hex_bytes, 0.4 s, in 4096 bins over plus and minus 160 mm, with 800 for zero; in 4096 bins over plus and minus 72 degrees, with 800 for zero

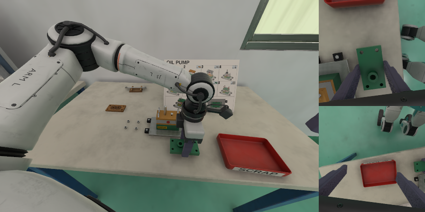R 370 157 112, -1 100 0, -92 -1 40, 128. L 99 386 233, 0 100 0, -8 0 -100, 58. Base. Head 24 38. Camera 429, 0 62 78, 100 0 0

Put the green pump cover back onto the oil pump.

8008008008008008000007F27D9712800800800A0D800800800800800
